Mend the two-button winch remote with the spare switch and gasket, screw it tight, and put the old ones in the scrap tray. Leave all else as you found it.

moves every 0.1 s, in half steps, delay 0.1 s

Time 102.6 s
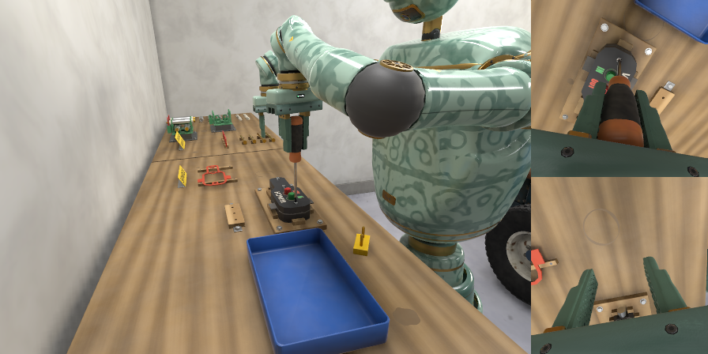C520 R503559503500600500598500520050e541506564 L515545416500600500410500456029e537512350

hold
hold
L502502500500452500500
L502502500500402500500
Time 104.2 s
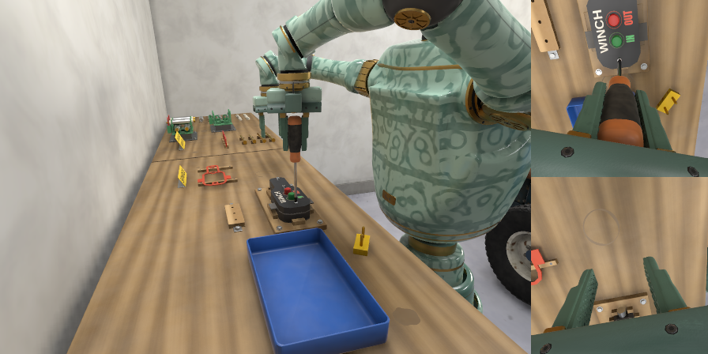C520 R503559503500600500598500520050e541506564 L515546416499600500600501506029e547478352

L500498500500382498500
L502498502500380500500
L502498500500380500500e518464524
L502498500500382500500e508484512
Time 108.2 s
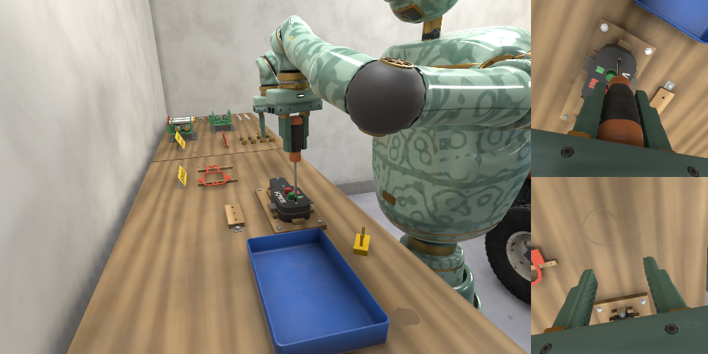C520 R503559503500600500598500520050e541506564 L515545416500600500416500446029e537510349

L502502500500382500500
L502502500500380500500
L502502500500380500500
L502502500500380500500
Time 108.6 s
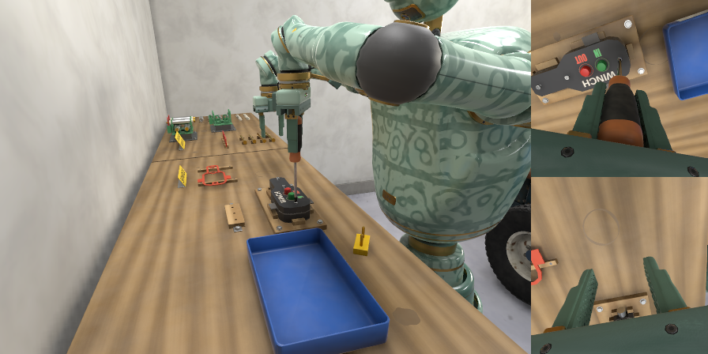C520 R503559503500600500598500520050e541506564 L515545416500600500488500401029e540499348

L502500500500380500500
L502500502500380500500
L502500502500380498500
L502500502500382498500
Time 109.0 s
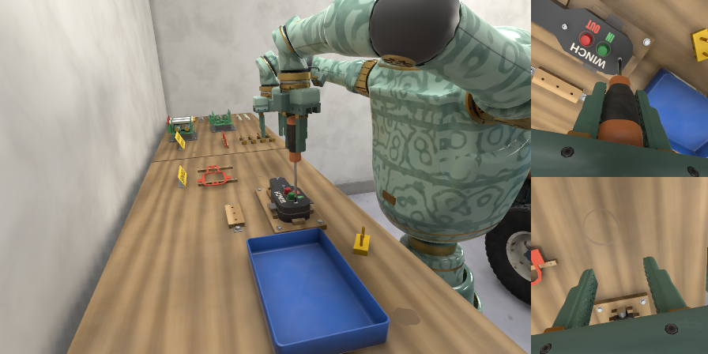C520 R503559503500600500598500520050e541506564 L515546416499600500569501427029e543488349

L502500502500382500500
L502500502500380500500
L500500502500380500500
L500498502500382498500
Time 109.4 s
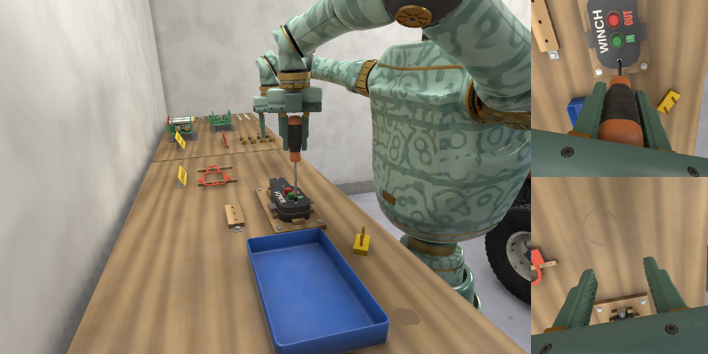C520 R503559503500600500598500520050e541506564 L515546416499600500600501506029e547477352

L500498500500382498500e525448528
L502498500500382500500
L502498500500380500500e513474515
L502498500500380500500e504494503
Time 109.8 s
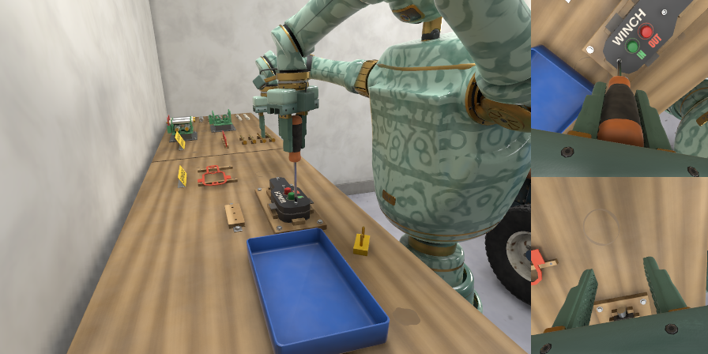C520 R503559503500600500598500520050e541506564 L515546416499600500559501581029e552468358

L502498500502382500500e500500500
L502498500502382498500e499504496
L502498500502380498500e500500500
L502498500502390498500e500500500
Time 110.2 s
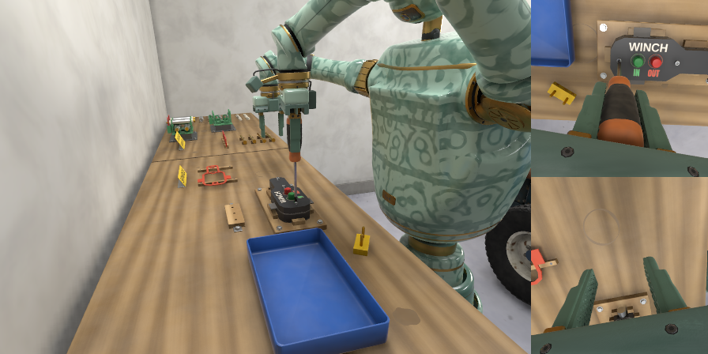C520 R503559503500600500598500520050e541506564 L515546416500600499476501597029e552468358

L502492500502438500500e498508491
L502486500502494500500e493516482
L502488500502554498500
L502496500500596498500
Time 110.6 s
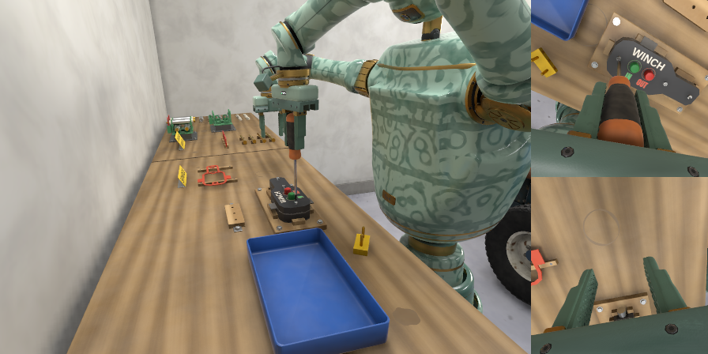C520 R503559503500600500598500520050e541506564 L515544416500600500466500594029e551471355

L500500500500614500500
L500500500500616500500
L502500500500616500500
L502500500500616500500
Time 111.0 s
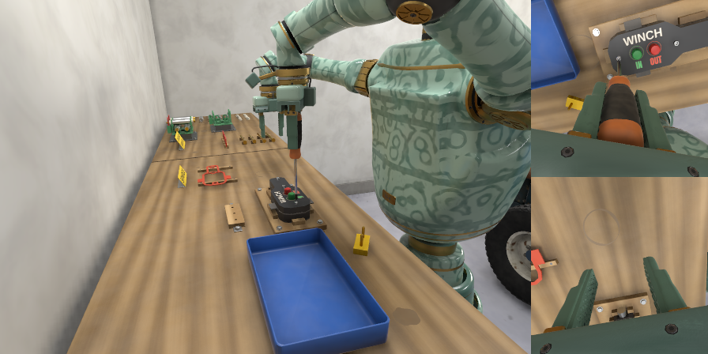C520 R503559503500600500598500520050e541506564 L515544416500600500548500588029e546481350

L502500500500616500500
L502500500500618500500
L502500500500618500500
L502500500500618500500
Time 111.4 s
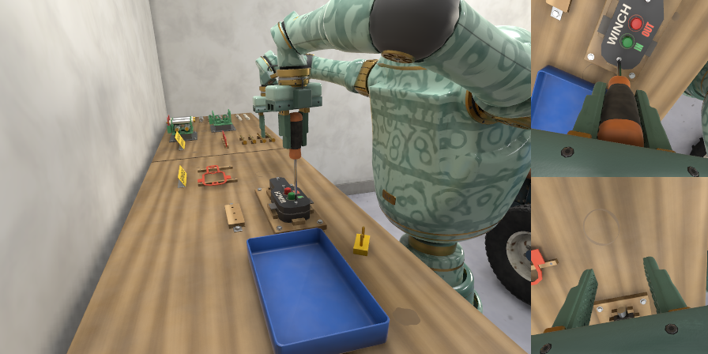C520 R503559503500600500598500520050e541506564 L515544416500600500598500521029e542492348

L502500500500616500500
L504500501500616500500
L504500501500618500500
L502500498500618498500
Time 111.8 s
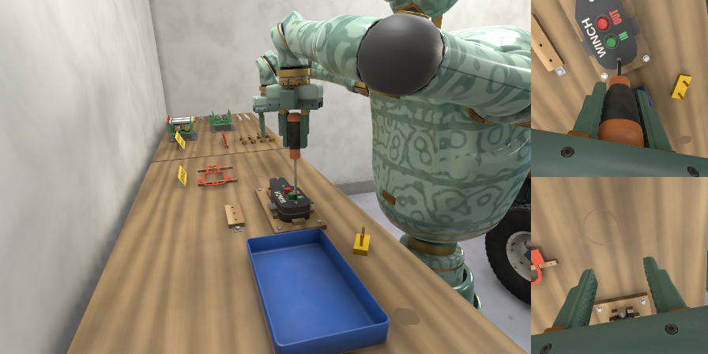C520 R503559503500600500598500520050e541506564 L515544416500600500579500439029e539502348

L500500498500616498500
L500500498500616500500
L502500500500618500500e495526503
L502498500500618500500e498508502
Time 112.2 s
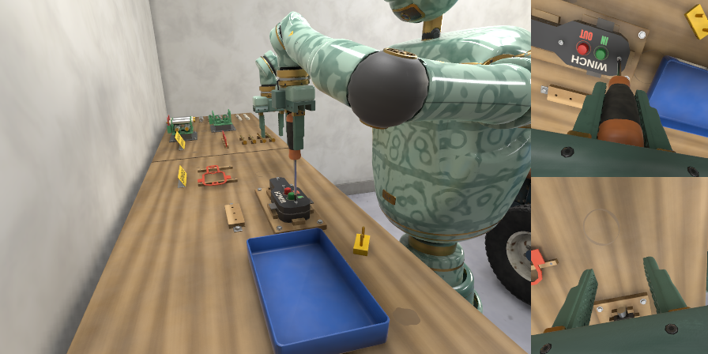C520 R503559503500600500598500520050e541506564 L515544416500600500505500400029e537510349

L500498500500616500500e500498500
L500498498502616500500e500502498
L500498498502618498500e500502498
L502500500500610498500e500502500
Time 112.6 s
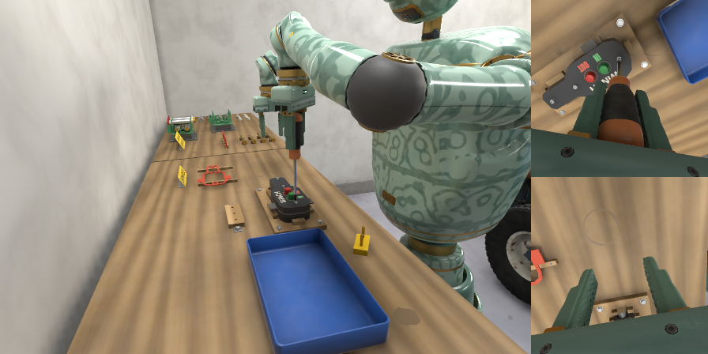C520 R503559503500600500598500520050e541506564 L515544415500600500428500431029e537510349

L500500500500570500500
L502504500
L502508500500504500500
L500508500
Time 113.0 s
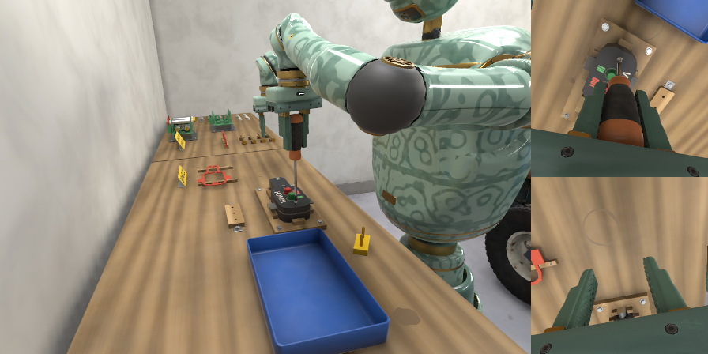C520 R503559503500600500598500520050e541506564 L515545415500600500410500456029e537511350

L502506500
hold
hold
hold
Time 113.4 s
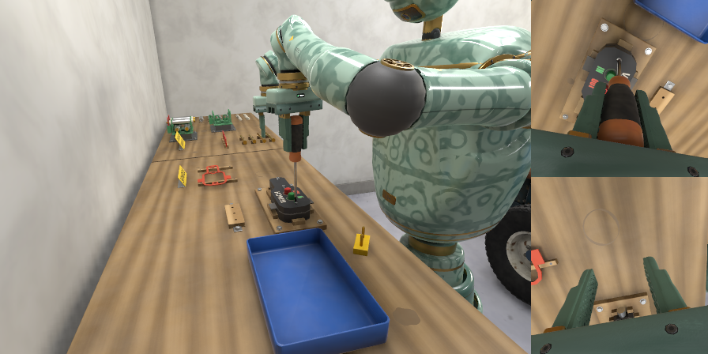C520 R503559503500600500598500520050e541506564 L515545415500600500410500456029e537512349

L502502500500452500500
L502502500500402500500
L502502500500380500500
L502502500500380500500
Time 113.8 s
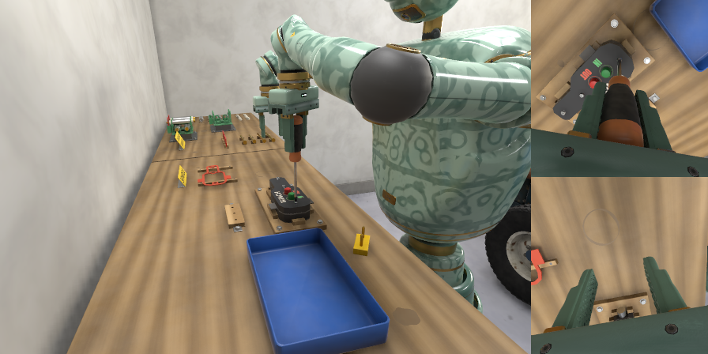C520 R503559503500600500598500520050e541506564 L515545416500600500447500415029e539505348

L502502500500380500500
L502502500498380500500
L502502502498380500500
L502500502498380500500
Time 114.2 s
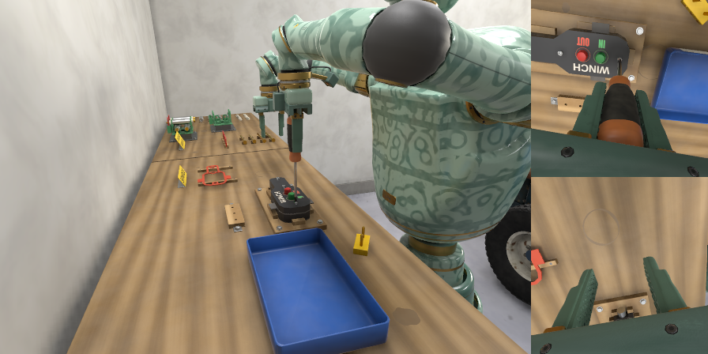C520 R503559503500600500598500520050e541506564 L515545416499600500531500405029e542493348

L502500502500382500500
L502500500500382500500
L502500500500382500500
L500500502500380500500
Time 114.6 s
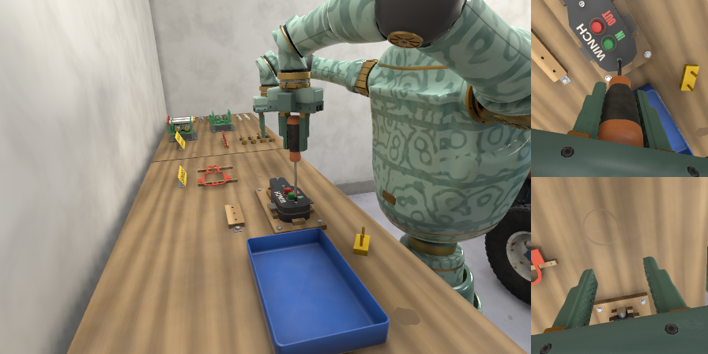C520 R503559503500600500598500520050e541506564 L515545416499600500593501463029e545483350

L500500502500380498500
L500500502500382500500
L502500500500382500500
L502498500500380500500
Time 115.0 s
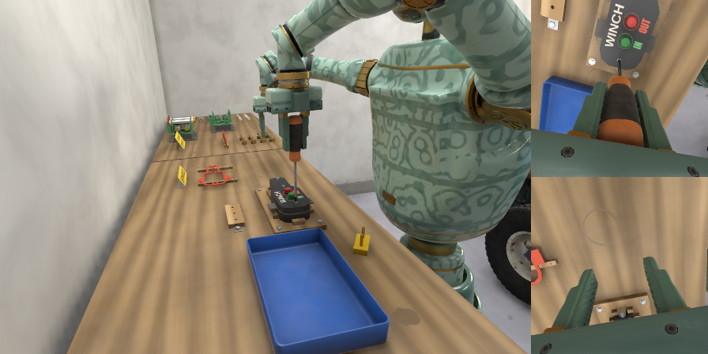C520 R503559503500600500598500520050e541506564 L515546416500600500588500548029e549472355

L500498500502380500500e518466522
L500498500500382500500e508486510
L500496500500382500500e502498500
L502490500502382500500e501502494
